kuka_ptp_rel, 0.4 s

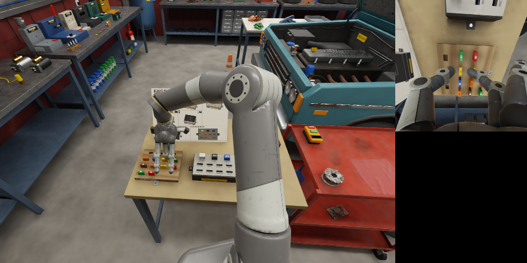R joints 14 42 42 96 -50 67 -143, 607 161 101, -3 0 -100, -96 27 3, 27, tips 0 -26 176, 30 117 163, 0 24 178, -30 124 157. Torso joints 768. Camera 21 141 791, 70 -14 -70, -20 -98 0

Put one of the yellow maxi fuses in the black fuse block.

PTP_REL {A1 -4.09, A2 4.40, A3 -2.00, A4 -1.70, A5 -1.72, A6 -2.88, A7 4.29}
GRIP(27.1)
SET_index({index_x 0.0, index_y 2.3, index_z -1.8})
